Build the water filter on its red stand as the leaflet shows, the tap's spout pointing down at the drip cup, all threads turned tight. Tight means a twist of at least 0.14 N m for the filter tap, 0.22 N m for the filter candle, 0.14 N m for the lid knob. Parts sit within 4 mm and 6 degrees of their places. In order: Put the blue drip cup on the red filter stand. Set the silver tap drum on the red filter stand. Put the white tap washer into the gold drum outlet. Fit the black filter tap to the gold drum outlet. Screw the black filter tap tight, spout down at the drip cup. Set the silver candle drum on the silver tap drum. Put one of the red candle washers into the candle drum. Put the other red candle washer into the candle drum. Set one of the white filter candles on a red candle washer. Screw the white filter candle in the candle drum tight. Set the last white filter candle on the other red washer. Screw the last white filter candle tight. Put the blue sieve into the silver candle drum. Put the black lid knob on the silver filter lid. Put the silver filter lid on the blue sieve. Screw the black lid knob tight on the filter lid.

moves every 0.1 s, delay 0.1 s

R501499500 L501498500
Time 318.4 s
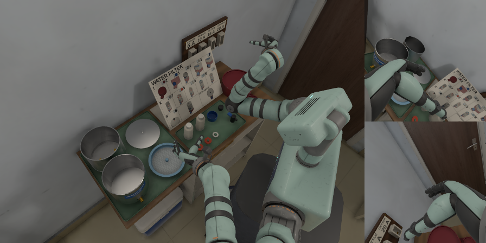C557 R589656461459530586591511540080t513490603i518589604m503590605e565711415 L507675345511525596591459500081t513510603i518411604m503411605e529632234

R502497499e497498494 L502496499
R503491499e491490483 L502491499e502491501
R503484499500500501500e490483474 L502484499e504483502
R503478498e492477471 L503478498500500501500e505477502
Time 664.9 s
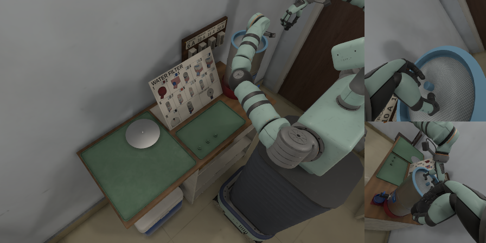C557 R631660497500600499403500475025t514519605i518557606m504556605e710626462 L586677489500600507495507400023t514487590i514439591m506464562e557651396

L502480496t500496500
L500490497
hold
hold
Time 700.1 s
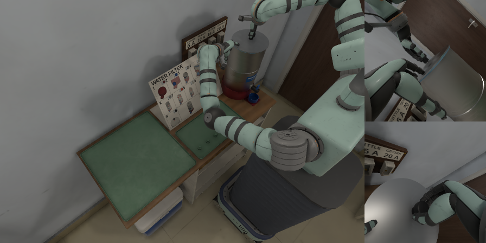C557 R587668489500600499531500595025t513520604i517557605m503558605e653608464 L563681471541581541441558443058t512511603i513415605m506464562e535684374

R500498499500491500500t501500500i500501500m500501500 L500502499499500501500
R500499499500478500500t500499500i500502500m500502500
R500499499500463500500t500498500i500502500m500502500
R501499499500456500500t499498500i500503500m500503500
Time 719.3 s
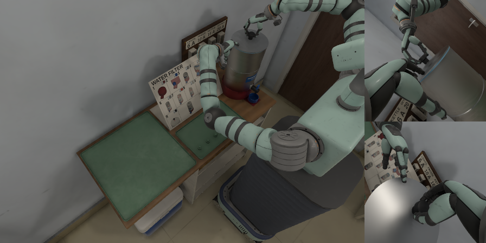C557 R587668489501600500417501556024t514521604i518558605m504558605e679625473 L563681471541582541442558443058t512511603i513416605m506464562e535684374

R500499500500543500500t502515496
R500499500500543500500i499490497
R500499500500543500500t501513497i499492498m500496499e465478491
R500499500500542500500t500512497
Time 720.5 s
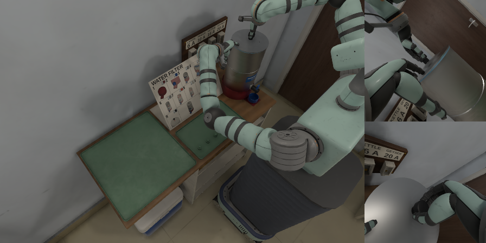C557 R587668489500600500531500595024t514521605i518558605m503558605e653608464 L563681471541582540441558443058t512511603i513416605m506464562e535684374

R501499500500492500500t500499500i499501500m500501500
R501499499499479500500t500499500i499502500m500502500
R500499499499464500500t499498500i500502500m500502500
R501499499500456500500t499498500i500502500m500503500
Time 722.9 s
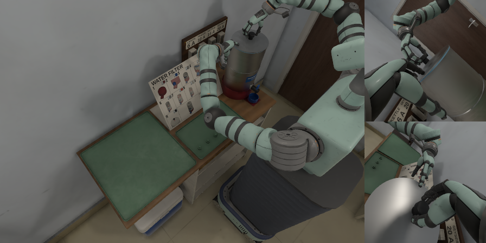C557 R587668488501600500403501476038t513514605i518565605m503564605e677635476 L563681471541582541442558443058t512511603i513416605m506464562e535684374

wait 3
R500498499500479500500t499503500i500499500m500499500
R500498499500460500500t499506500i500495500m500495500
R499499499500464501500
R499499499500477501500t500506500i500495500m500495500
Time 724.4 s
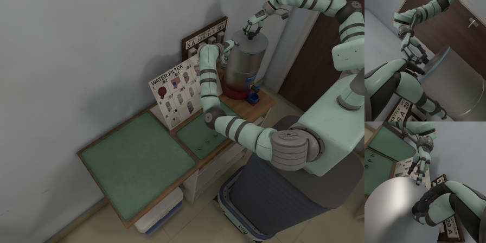C557 R587668489501600500400501503024t512521604i518558605m503558605e680631475 L563681471541582541442558443058t512511603i513416605m506464562e535684374

R499499499500543500500
R499499499500542500500t503516495i500490497m501495498
R499499499500542500500t503514496i500492498m501496498
R500499500500543500500t502513497e480479495
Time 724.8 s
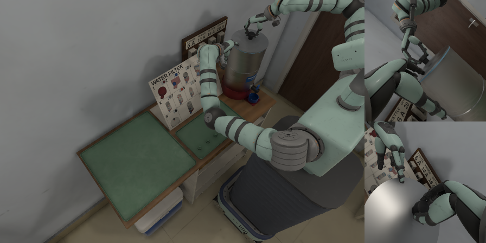C557 R587668489500600500422501563024t512521604i518558605m503558605e679624473 L563681471541582541442558443058t512511603i513416605m506464562e535684374

R500499500500543500500m500496499
R500499499500543499500t503515496i499491498
R500499500500543499500
R500499500501543499500t503516496i499490498m500495499
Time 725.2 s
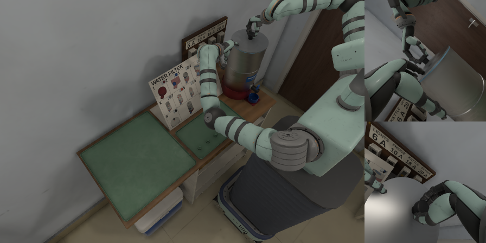C557 R586668489500600499476501597024t513521604i518558605m503558605e667615470 L563681471541582541442558443058t512511603i513416605m506464562e535684374

R500499500501543499500
R500498500500540500500t501515496
R501498499500525500500t501510498i499494498m500498499
R501499499501509500500t501509498i499495498
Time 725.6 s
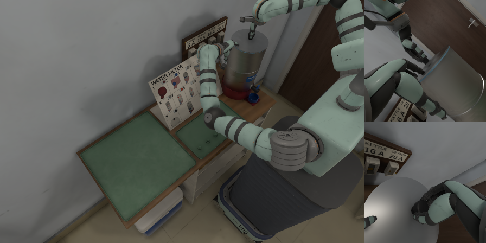C557 R586668489500600499530501595024t513521605i518558605m503558605e653608464 L563681471541582540442558443058t512511603i513415605m506464562e535684374

Rt501508498
Rt501509498
R501498500500499500500i500494499
R500498500500496500500t500504500i500498500m500499500
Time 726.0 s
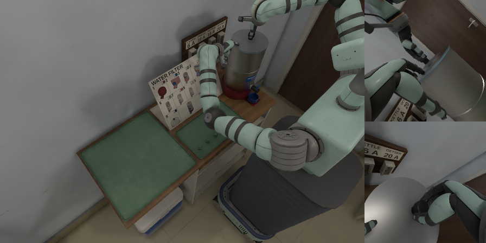C557 R586668489500600500531500595025t513520605i517559605m503558605e653608464 L563681471541582541442558443058t512511603i513416605m506464562e535684374

R501498499500492500500t500499500i500501500m500501500
R501499499500479500500
R500499499500464500500t499498500i500502500m500502500
R501499499499458500500t499498500i500502500m500503500
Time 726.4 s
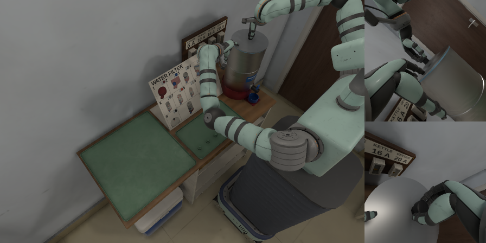C557 R586668489501600500499500600028t514519605i518560605m503559605e661612468 L563681471541582540442558443058t512511603i513416605m506464562e535684374

R501499499499456500500t499495500i500505500m500505500 Li500511502
R500499499500455501500
R500499499500455501500i500502500
R500499499500455500500
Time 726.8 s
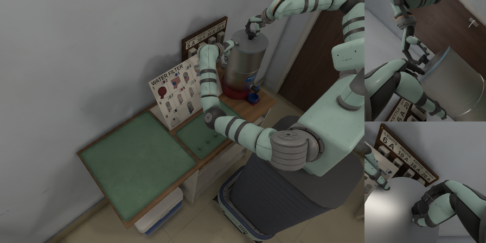C557 R587668489501600500436500577037t513514605i518565605m503564605e676621472 L563681471541582541442558443058t512511603i513416605m506464562e535684374

R500499498499455500500
R500499499499456501500
R500499499499455501500
R500499499499455500500
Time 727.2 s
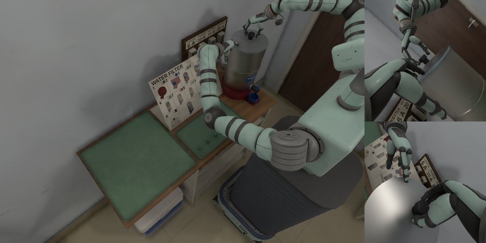C557 R587668489501600500402501519038t513514605i518564605m503564605e682629474 L563681471541582541442558443058t512511603i513416605m506464562e535684374

R499499499500457500500 Li501510502
R499499498500470501500
hold
R500499499500498500500
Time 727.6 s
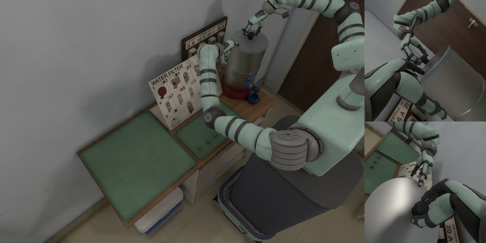C557 R587668489500600500403500476038t513514605i518564605m503564605e678635476 L563681471541582541442558443058t512511603i513416605m506464562e535684374

R500498499
Rt500502500
R500499499500487500500t500507500i500496500m500495500
R500499499500466499500
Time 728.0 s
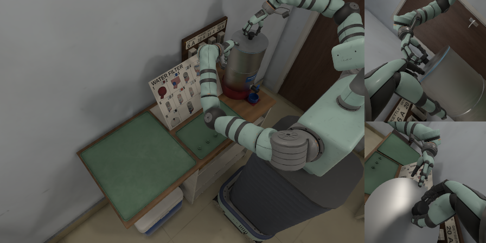C557 R587668488500600500405500468035t513516605i518563605m503563605e676636476 L563681471541582541442558443058t512511603i513416605m506464562e535684374

R499498499500462500500i500496500e469506503 Le501500501
R498499499500472500500t500501499i500496500m500496500
R499499498500486500500t500503499i500499500m501500500
R500498498500497500500t500509498i500497499m500499499
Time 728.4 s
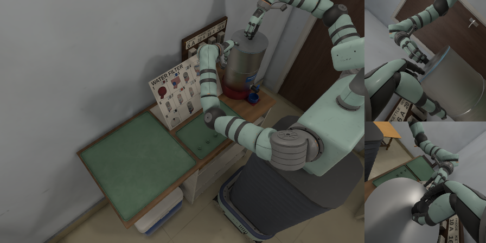C557 R587668489500600500427500432028t514518605i518559605m503558605e667638477 L563681471541582541442558443058t512511603i513416605m506464562e535684374

R500498498501513499500t500517496i500493498m500497499
R500498499501531499500t501520494i500490497m500495498
R499498498500540500500
R499499498500542501500t502519495i499490498m501495499
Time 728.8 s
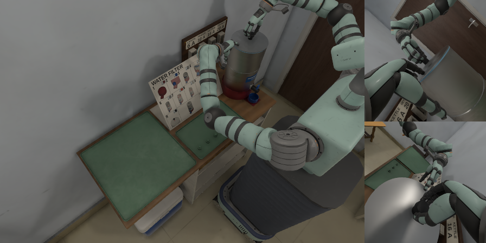C557 R587668489501600500406501465024t513521604i518558604m503558604e675635476 L563681471541582541442558443058t512511603i513416605m506464562e535684374

R499498499500542501500
R499498499500542500500
R499499499500543500500m500494498
R499499499500543500500t502517495
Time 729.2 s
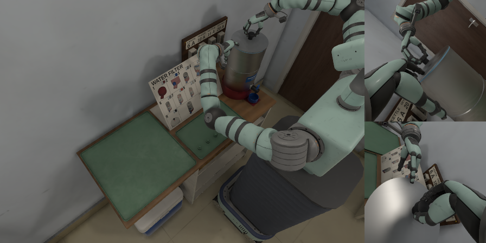C557 R587668488500600500404500529024t513522604i518558605m504559605e682628474 L563681471541582541442558443058t512511603i513416605m506464562e535684374

R499499500500543500500t502516495i499491497e489480495
R499499500500543500500t502515496i499491498
R500499500500543500500t502514496m500495499
R500499500500543500500t502515496
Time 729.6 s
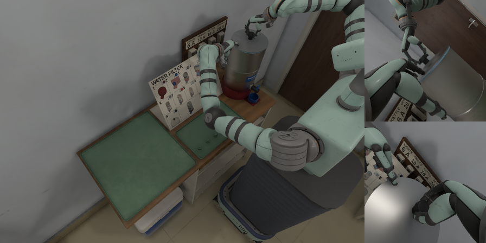C557 R586668489500600500441500581024t514522604i518559605m503559605e675620472 L563681471541582541442558443058t512511603i513416605m506464562e535684374

R500499500500543500500 Li501510502
R500499500500543500500
R501499500500543500500
R501499500500542500500t500514496
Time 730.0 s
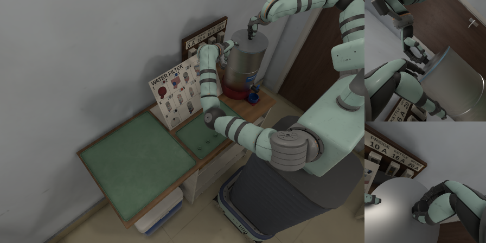C557 R586668489500600499503501600024t515522604i517559605m503558605e660611467 L563681471541582540442558443058t512511603i513416605m506464562e535684374

R501499499501531500500m501496499
R501498499501514500500t499513496i500492498
hold
hold
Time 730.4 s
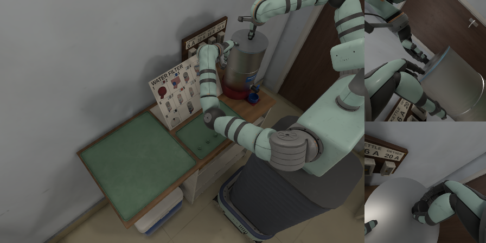C557 R586668489500600500531500595024t514521604i518558605m504558605e653608464 L563681471541582540441558443058t512511603i513415605m506464562e535684374

hold
R501499499500496500500t500508498i499496499m500498499
R501499499500490500500t500501500i500499500m500499500
R501499499499476500500t500499500i500501500m500501500
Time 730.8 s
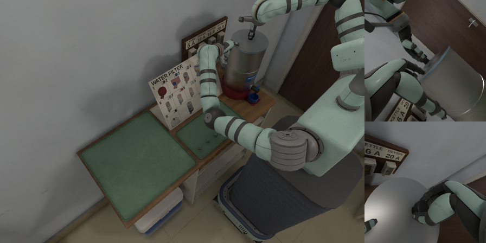C557 R586668489500600500524500597025t515521604i518559605m504558605e654608465 L563681471541582540441558443058t512511603i513415605m506464562e535684374

R500499499499462500500t499498500i500502500m500502500
R500499499500456500500t499498500i500502500m500503500
R500499499500455501500t499497500i500503500m500503500
R500499499499455501500t499495500i500504500m500504500e535519508
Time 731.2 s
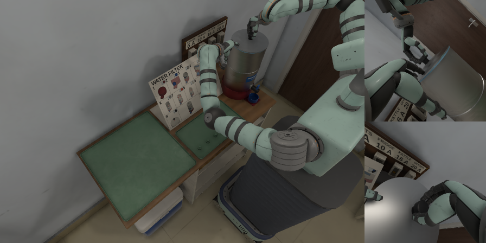C557 R586668489501600500463500593030t514518605i518561605m503561605e670617471 L563681471541582541441558443058t512511603i513416605m506464562e535684374

R500499499500455500500i500503500
R500498499500455500500t499497500
R500499499499455501500m500501500
R500499499499455501500
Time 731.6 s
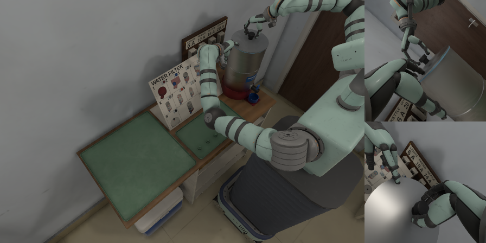C557 R587668488501600500412501548037t514514605i518564605m503564605e681625473 L563681471541582541442558443058t512511603i513416605m506464562e535684374

R500498499499456501500t499500500
R500499499500456500500
R500499499500458500500
R499499498500474501500
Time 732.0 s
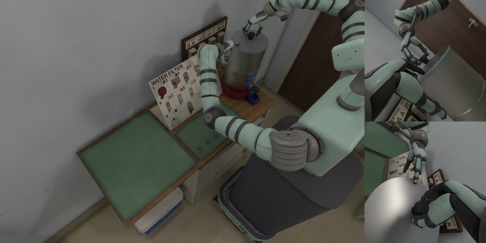C557 R587668489501600500401501484038t513514605i518564605m503564605e679633476 L563681471541582541442558443058t512511603i513416605m506464562e535684374

R499499498500491501500 Li500510502
hold
hold
R500498499500479499500t500502500i500499500m500498500
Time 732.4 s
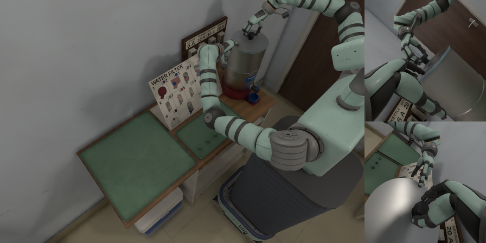C557 R587668488500600500403500476038t513514605i518564605m503564605e678634476 L563681471541582541441558443058t512511603i513416605m506464562e535684374

R500499500500460499500t500505500i500495500m500495500
R499500500500464500500t500505500
R499499499500477500500t500505500i500495500m500495500 Li501510502
Rt500504500i500496500m500496500
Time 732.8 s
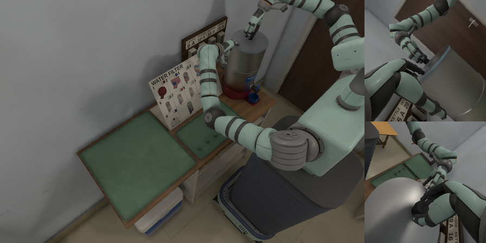C557 R587668489500600500426500433029t513518605i518559605m503560605e667638477 L563681471541582540442558443058t512511603i513416605m506464562e535684374

R500498497500503500500t500504499i500498499m500499499e499505500
R500499498500520499500t501511498i499495499m500498499
R500499499500535499500t502518495i499491497m500496498
R500498499501542500500t503518495i499491498
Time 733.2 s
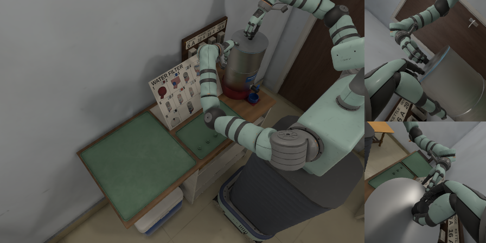C557 R587668489501600500411501455025t512520604i518558605m503558605e673637477 L563681471541582541442558443058t512511603i513416605m506464562e535684374

R499498499501543501500t502519494i500488497m500494498
R499499499500542501500t502518495
R499498499500542500500
R499498499500542500500
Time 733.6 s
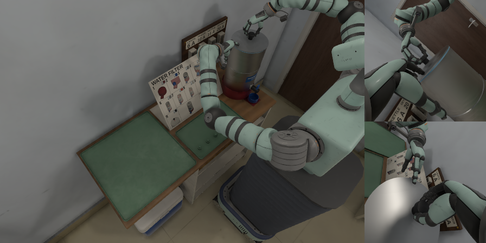C557 R587668489501600500402501519024t512521604i518557605m503558604e681631475 L563681471541582541442558443058t512511603i513416605m506464562e535684374

R499499499500543500500
R499499499500543500500
R500499499500543500500
R500499500500543500500t504517495i499489497
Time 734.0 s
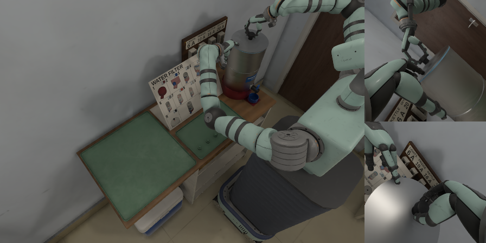C557 R586668489500600499433501575024t512521604i518557605m503558604e677624473 L563681471541582540442558443058t512511603i513416605m506464562e535684374

R500499500500543499500
R500499499500543499500e464477491
R500499499500543499500
R500499499500543499500e459475483
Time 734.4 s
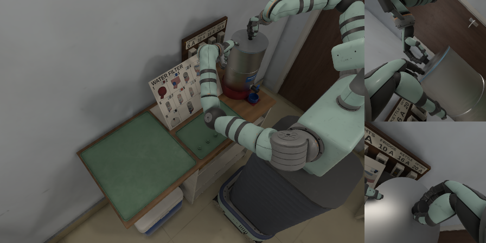C557 R586668489500600499492501600024t513521604i518557605m503557604e663614469 L563681471541582540442558443058t512511603i513416605m506464562e535684374

R500499499500540499500
R500498499501525500500
R501498499501509500500
hold
